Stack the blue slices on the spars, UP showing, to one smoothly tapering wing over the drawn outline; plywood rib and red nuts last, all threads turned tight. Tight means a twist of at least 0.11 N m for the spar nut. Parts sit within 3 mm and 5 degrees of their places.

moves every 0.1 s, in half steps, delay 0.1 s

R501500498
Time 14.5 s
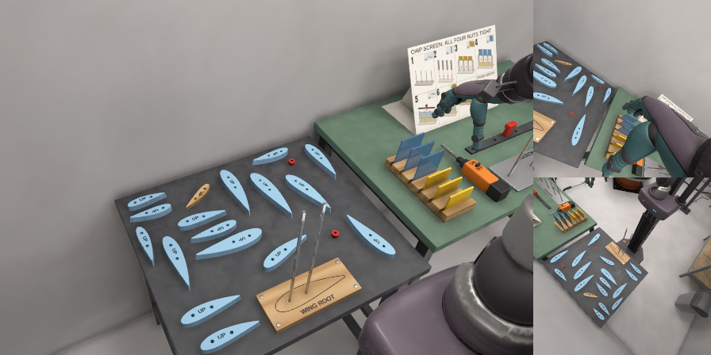C545 R605645430500600500458500591096t515488623i521606624m504606625r487607622l472604602e601540339

B503504501
B510513503
B520525507
B528536510
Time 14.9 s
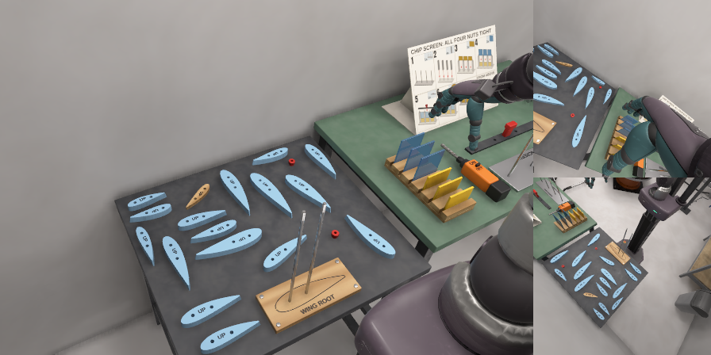C545 R599645431499600500457500590096t515488623i521606624m504606625r487607622l472604602e595540341

B534543512
B536546512
B535545512
B531540510
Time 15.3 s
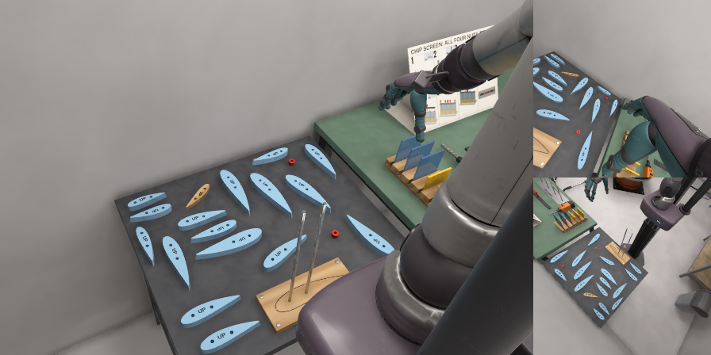C545 R570646437500600500454500589096t515488623i521606624m504606625r487607622l472604602e571540346

B524531508
B515519505
hold
hold
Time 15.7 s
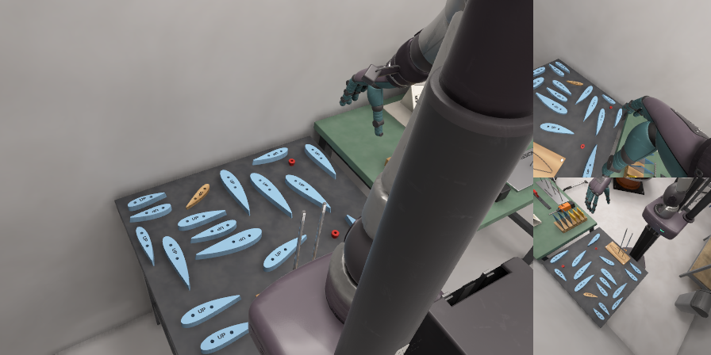C545 R556646439501600500452500588096t515488623i521606624m504606625r487607622l472604602e559540348

hold
hold
hold
hold
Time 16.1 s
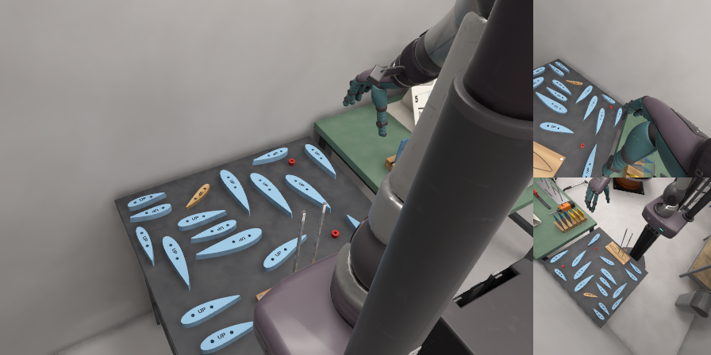C545 R557646439500600500452500588096t515488623i521606624m504606625r487607622l472604602e559540348

hold
hold
hold
Rr500497501
Ri501500500m501500500r500476499l501488505
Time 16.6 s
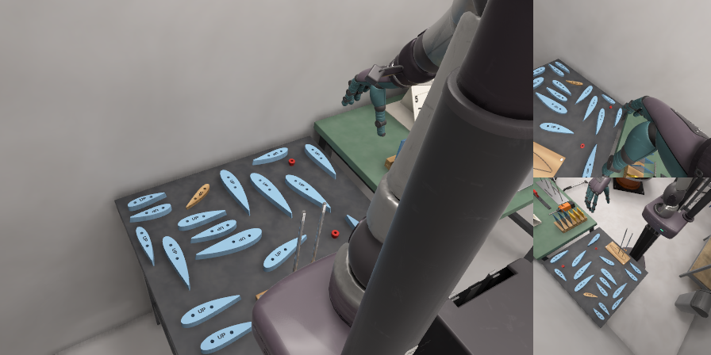C545 R557646439500600500452500588096t515488623i521606624m504606625r487605622l472604602e559540348

Ri502500500m502500500r501442481l504457504
Rr502440455l507437481
Ri502500500r503461449l506449456
Rl503477456
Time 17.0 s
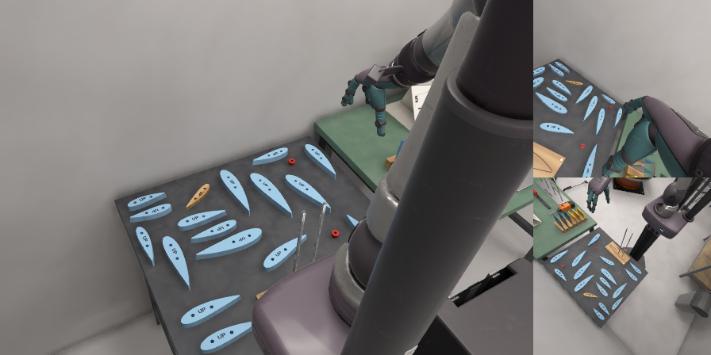C545 R557646439500600500452500588096t515488623i523605624m506606625r489541582l478541586e559540348

hold
Rl500501494
R494498506t500508501i500489501m500492500r500501496l500501497
R476498528t500512501i500485501m500488500
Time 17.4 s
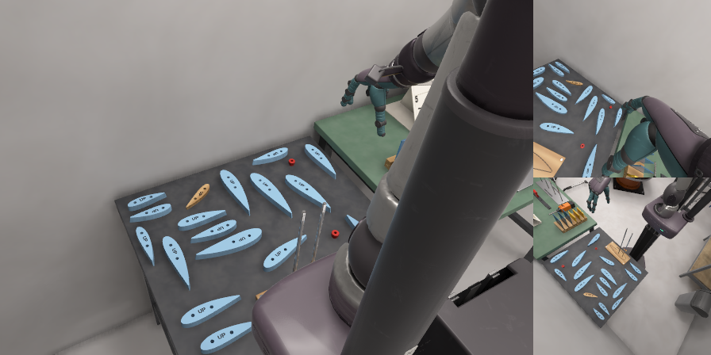C545 R557646439500600500452500588096t515489623i524603625m506605625r490540568l479539562e559540348

R456504555t500514501i500487500m500488500
R438528578500504500500t500512500i500496500m500488500
R429556592499512504500t500506500i500496500m500495500
R429582592498528506500t500504500m500495500
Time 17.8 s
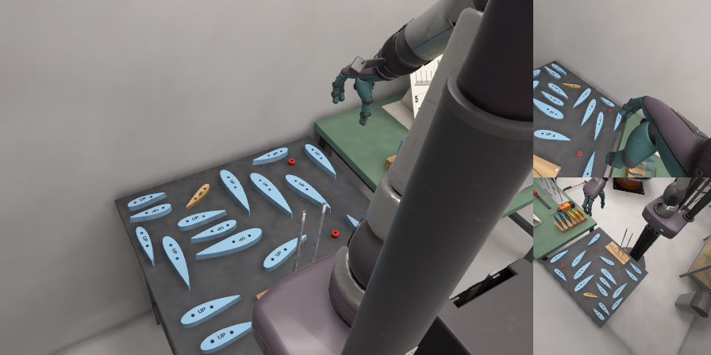C545 R547651452499600499456501590069t515505624i524589625m506590625r490541566l478539560e562543359

R433598587499542510500t500505500m500499500
R438608578498552512500t500501500
R442614571498556512500m500498500
R449620565500558513500t500499500
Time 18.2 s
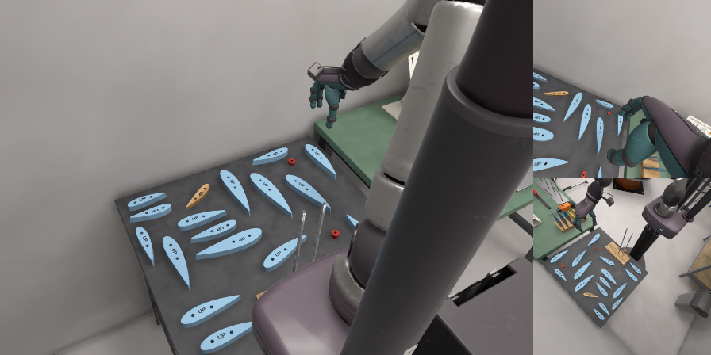C545 R537667464493600498479501598066t515507624i524587625m506588625r490541566l478539560e559551379

R451624559500560513500
R455628552502560513500
R457628547504560512500e439592600
R460632544504560512500e447604596
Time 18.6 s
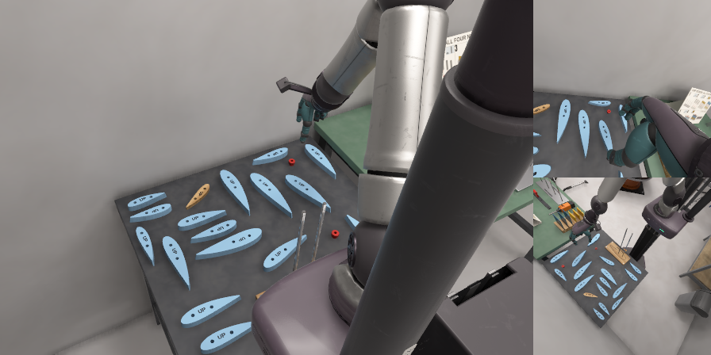C545 R529688474485599501513501599065t515507624i524587625m506587625r490541566l478539560e548564398

R462634538504560512500
R463638534506562513500
R464638530506562513500
R463640528509560511500
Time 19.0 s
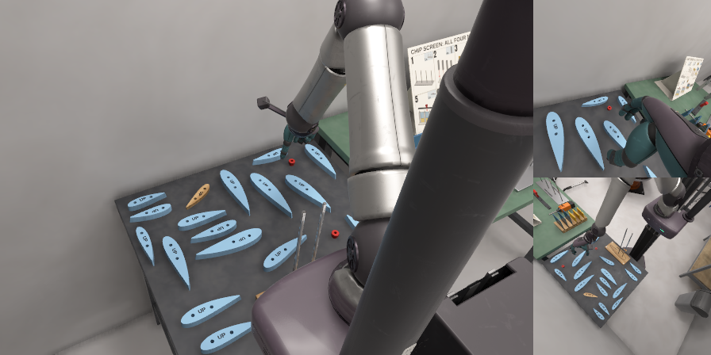C545 R521713482479597512550500587065t515507624i524587625m506587625r490541566l478539560e539583412

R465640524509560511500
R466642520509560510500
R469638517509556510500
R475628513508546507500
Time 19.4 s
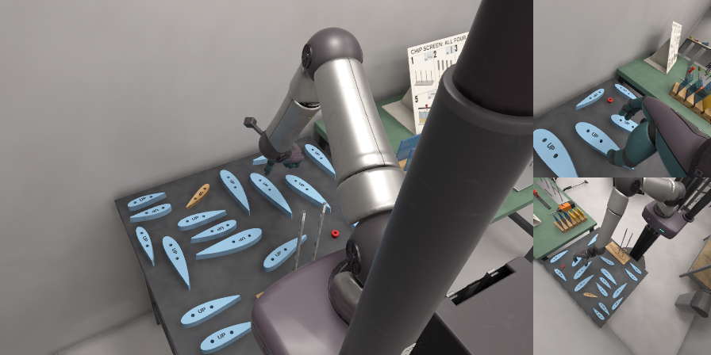C545 R515737487479595524575500566065t515507624i524587625m506587625r490541566l478539560e530608419

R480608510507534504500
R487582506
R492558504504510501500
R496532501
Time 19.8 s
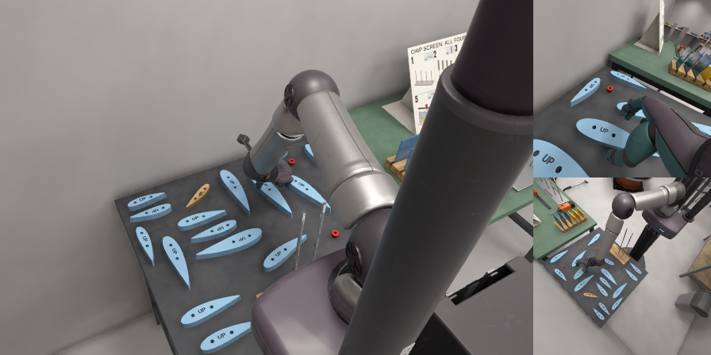C545 R513751488481594528583500556065t515507624i524587625m506587625r490541566l478539560e526626420

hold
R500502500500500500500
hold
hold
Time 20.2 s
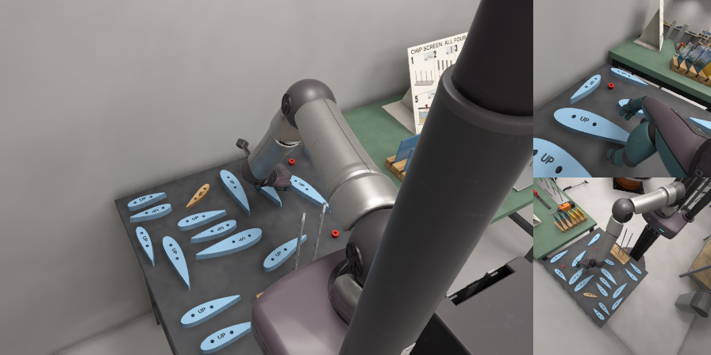C545 R513752488481594528583500556065t515507624i524587625m506587625r490541566l478539560e525628420

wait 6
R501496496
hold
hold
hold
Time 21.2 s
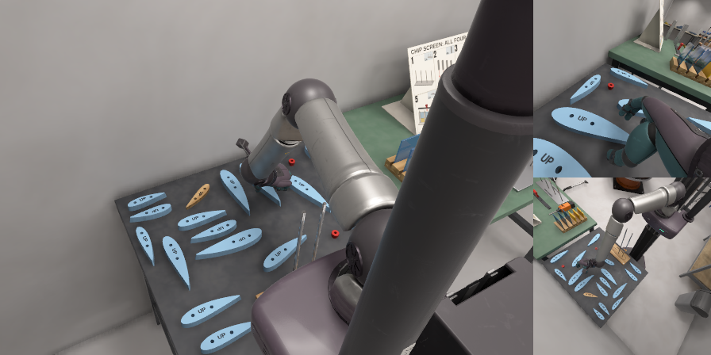C545 R513752488481594528583500556065t515507624i524587625m506587625r490541566l478539560e525627420

hold
R486504523
R472506545
R457510564500498500500
R457510564
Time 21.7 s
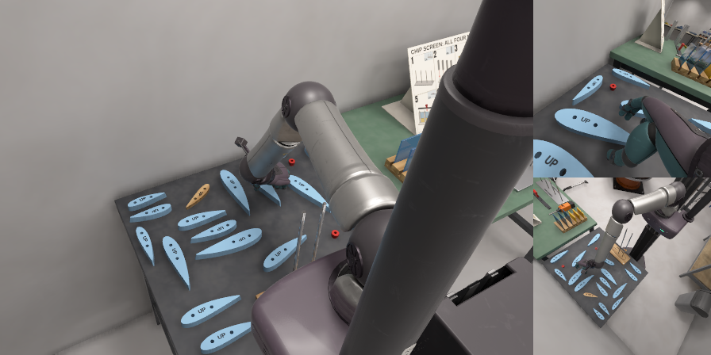C545 R509753494481594528583500556065t515507624i524587625m506587625r490541566l478539560e525633420

R470506545
hold
hold
hold
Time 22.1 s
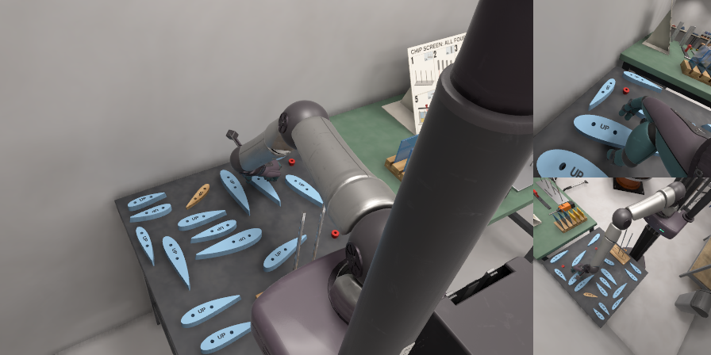C545 R505754500481594528582500557065t515507624i524587625m506587625r490541566l478539560e524639419

hold
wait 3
R502500501
R503504503
R503508503
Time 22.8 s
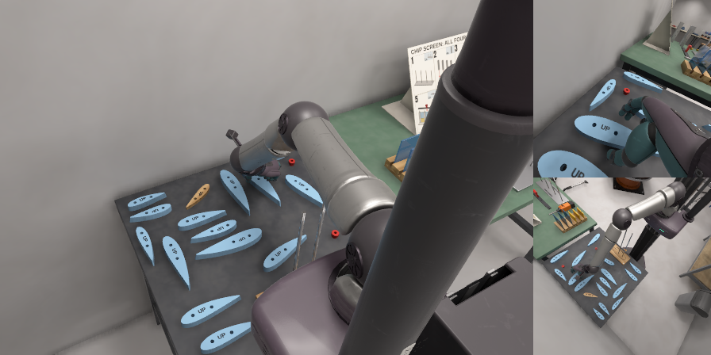C545 R505754500481594528582500557065t515507624i524587625m506587625r490541566l478539560e524640419

R504512501
R503514499
R501514498
R501512498
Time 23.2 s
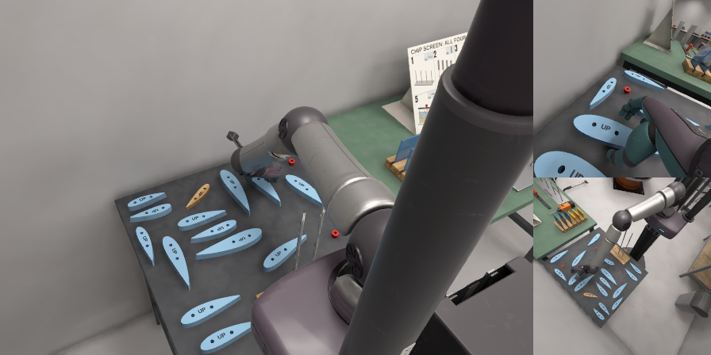C545 R505756501481594528582500557065t515507624i524587625m506587625r490541566l478539560e524643418

R501514498
R501514498
R501512498
R501512498
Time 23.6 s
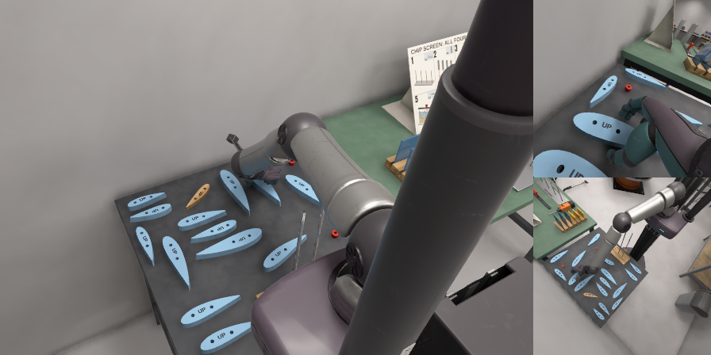C545 R505759501481594528582500557065t515507624i524587625m506587625r490541566l478539560e524646417

R503512499
R503512499
R503512499
R501498498m501501500
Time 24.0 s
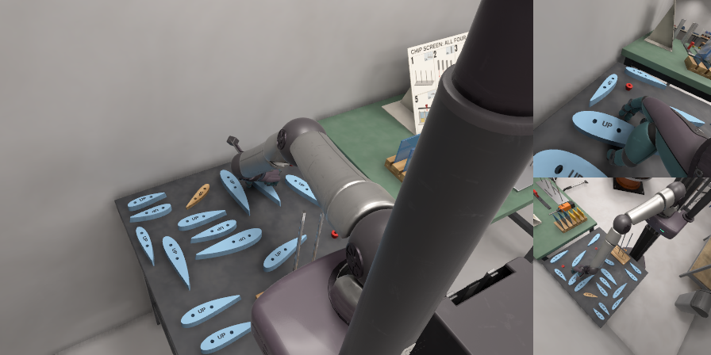C545 R505761501481594529582499557065t515507624i524587625m506586625r490541566l478539560e524648417

R499496496
Rm500502501
hold
hold
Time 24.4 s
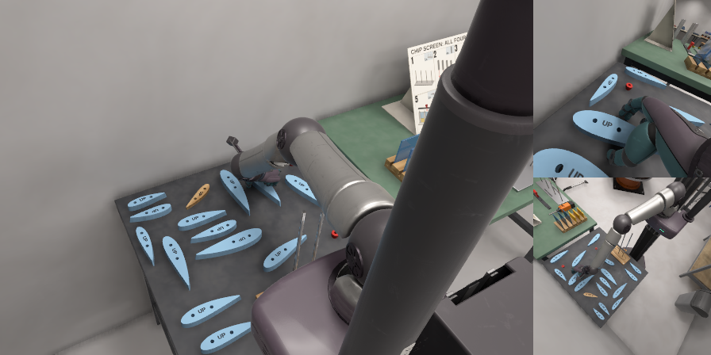C545 R505760501481594528582500557065t515507624i524587625m506587625r490541566l478539560e524647417

hold
R503496499499498502500t500505500i500495500m500495500
hold
Rt500505500i500495500m500495500
Rt500504500i500498500
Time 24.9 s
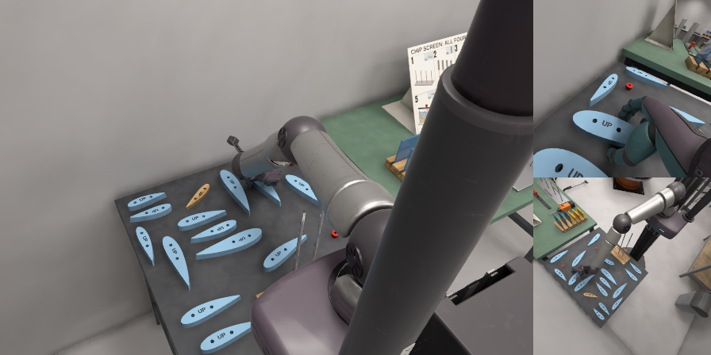C545 R505760501480594528582500557057t515511624i524583625m506583625r490541566l478539560e524647417

Rt500514499i499494500m500494499r500500498l501500498
Rt500505500i500497500m500497500r500499500l501500499
Rt500498500i500499500m500499500r500500501
Ri500502500m500502500l500500501
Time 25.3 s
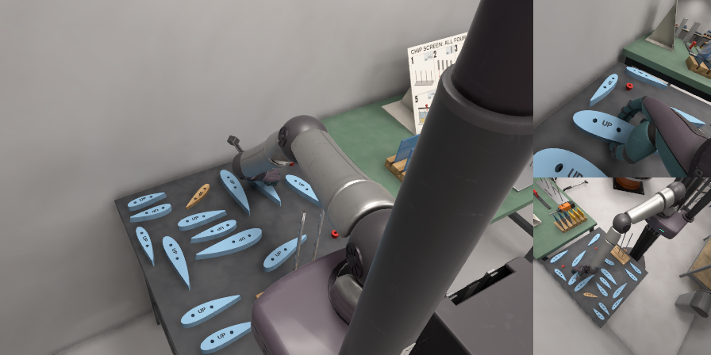C545 R505760501480594528582501557044t515520624i523579625m506579625r490540565l479539559e524647417

Rt500507500i500488500m500488500
Rt500512500i500488500m500488500
Rt500511500i500489500m500489500
Rt500508499i500499499m500500499r500500499l500500499
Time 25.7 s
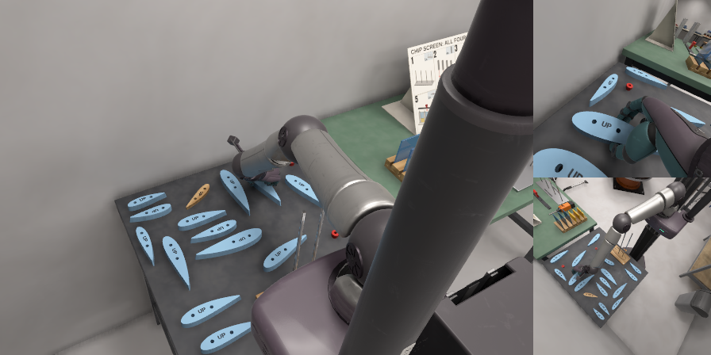C545 R505760501480594528582501557039t515518625i524572626m506572626r490540566l479539560e524647417

R501498498t501518496i499495498m500496497r500500497l500500497
Rt502525493i499492497m499493496l501500497
R501486498t502522494i499489497m499490496r500500497
R501464498t502522494i499485497m499487496r500500497l501501498
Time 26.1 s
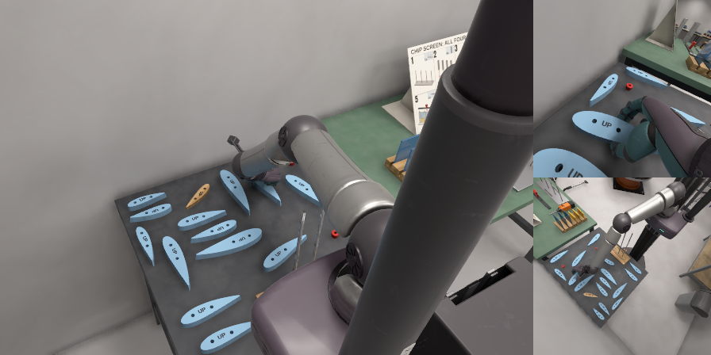C545 R505760501480594528582501557037t515522624i524574625m506574625r490540563l479539557e524646417

R504438489l500500498
R510422472m500488497r500500497l500500498
R517404451t502523494i498487497r500500497l500500498
R522386436
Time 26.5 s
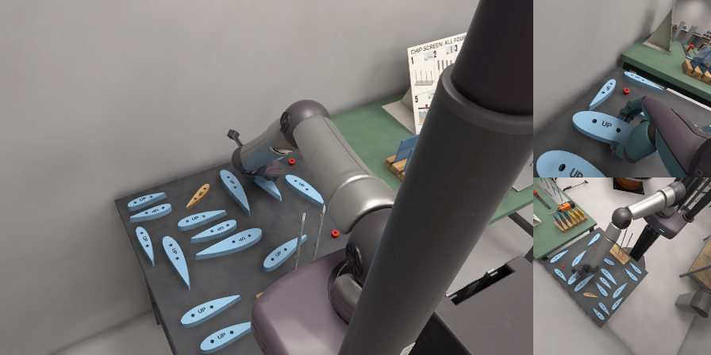C545 R506750498480594528582500557037t515521624i524573625m506573625r490540560l479540555e525630420

R522368427r500501497l500501498
R521358425500498500500
R520354427500490500500
R519352430500478500500r499501499l500501498
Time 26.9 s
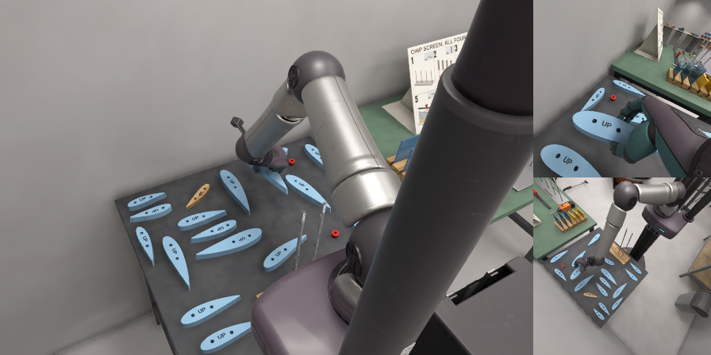C545 R509729487480594528581500558037t515521624i523573625m506573625r490541557l479541552e528602418

R520352435498466499500
R517350438498456499500
R516350440498450499500r500501499
R513348441500448500500
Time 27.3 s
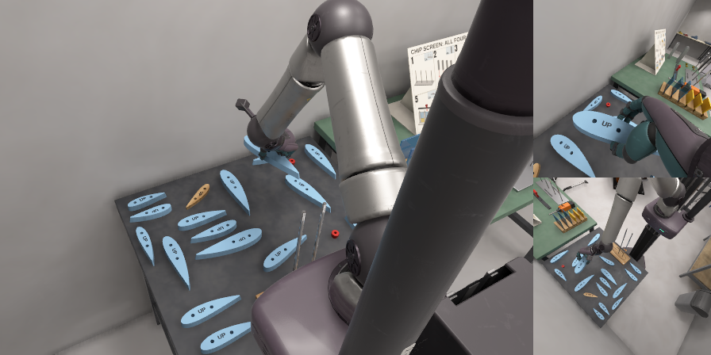C545 R512704476475594524569500573037t515521624i523573625m506573625r490542557l478542551e535576407

R515350442500448500500
R515350442500446500500
R516352440500446500500
R517352436500446500500
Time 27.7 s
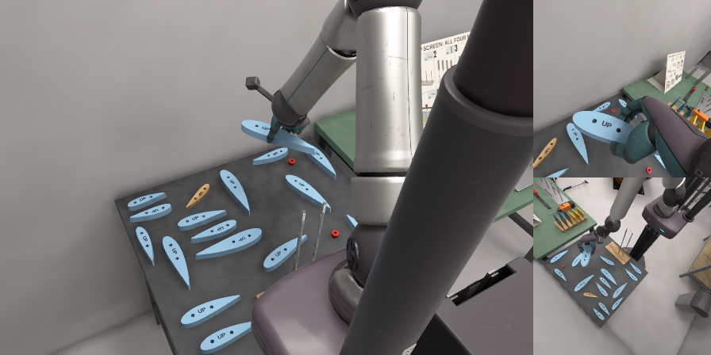C545 R514679467469594516544500590037t515521624i523573625m506573625r490542556l478542551e544555388

R522356429500446500500
R527362420500446500500
R534382404498448499500e523444350
R545408386498448499500e515458355
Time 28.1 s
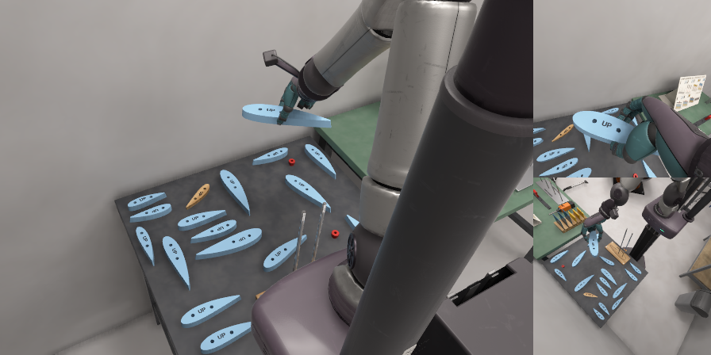C545 R518653452466594505511499599037t515521624i523573625m506573625r490542556l478542551e550542362

R551446374498446499500e504472377
R555488367500446500500
R557530367499446502500
R557560374501448503500
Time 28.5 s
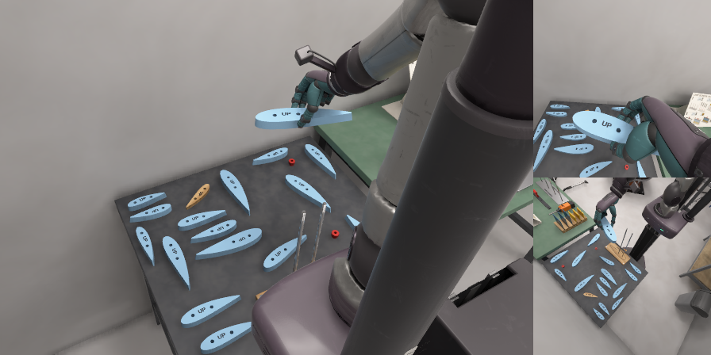C545 R526647433467594495485500599037t515521624i523573625m506573625r490542556l478542551e550538345

R553572387501454503500
R544574401501462503500
R536564419499474502500
R525552439
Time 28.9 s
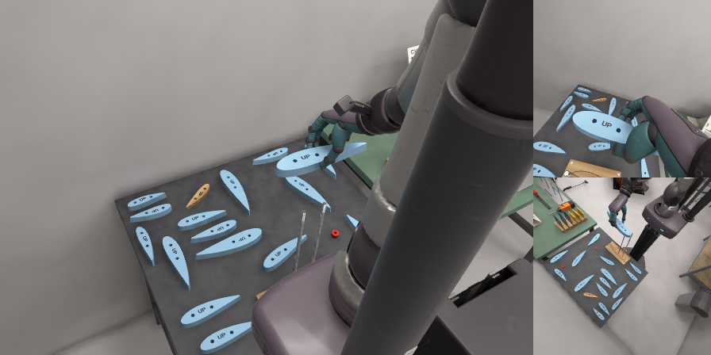C545 R535660412468594487459499591037t515521624i523573625m506573625r490542556l478542551e555539349

R518536460
hold
hold
hold
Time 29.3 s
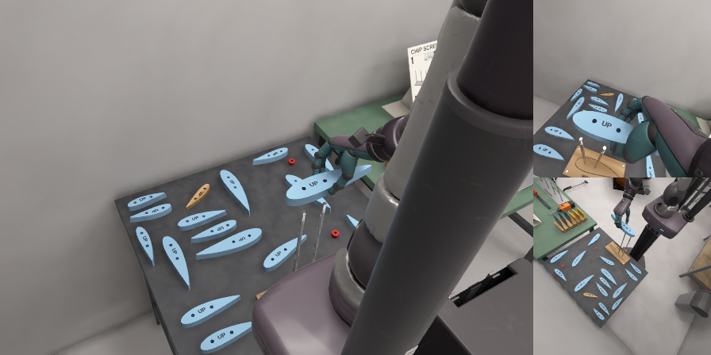C545 R537665407468594486457500590037t515521624i523573625m506573625r490542556l478542551e557540352

R501500498
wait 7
R500500500
hold
hold
R501502477500498500500
R501504458
R503506453
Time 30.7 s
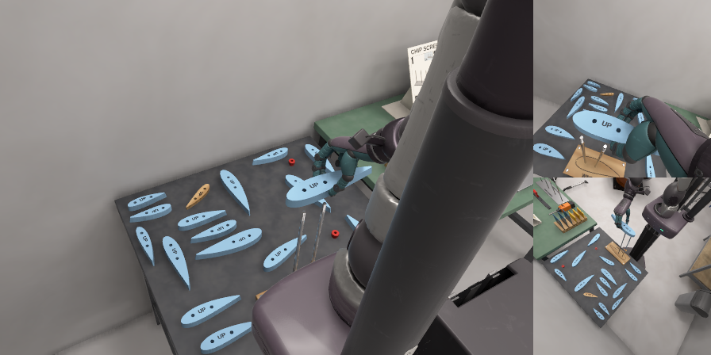C545 R537665404469594485456500590037t515521624i523573625m506573625r490542556l478542551e557540350

R501506465
R502508482
R503510492
R501510498
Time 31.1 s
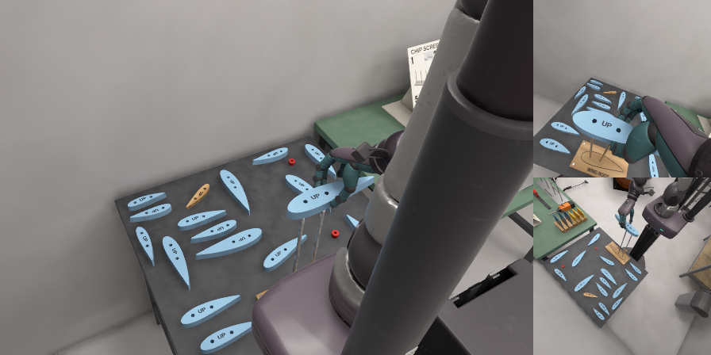C545 R537666400469594485456500590037t515521624i523573625m506573625r490542556l478542551e557540350

R501510498
R500510500
R501510498
R500508500t501524494
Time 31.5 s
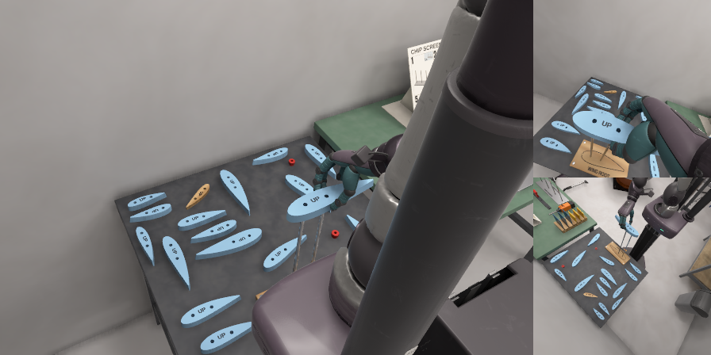C545 R537668400469594485456500590037t515521624i523573625m506573625r490542556l478542551e558540352

hold
hold
hold
R503524503
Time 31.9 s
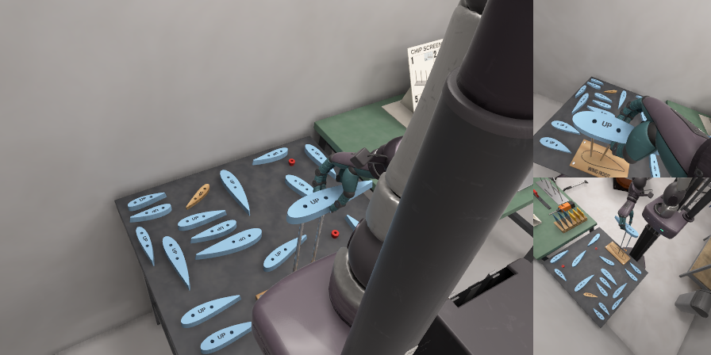C545 R537669400469594485456500590037t515521624i523573625m506573625r490542556l478542551e559541353

R504544506
R503542505
R501520503
R500504494
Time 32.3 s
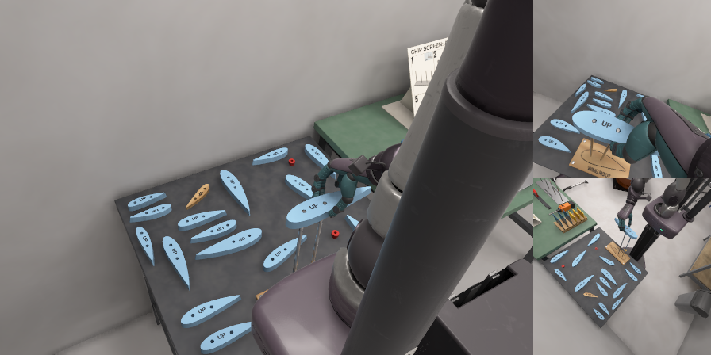C545 R537674400468594485456500590037t516520624i524572625m506572625r490542556l478542551e564543360

R498500489i499489498m500491498
R496502494
R497500503
R503500503
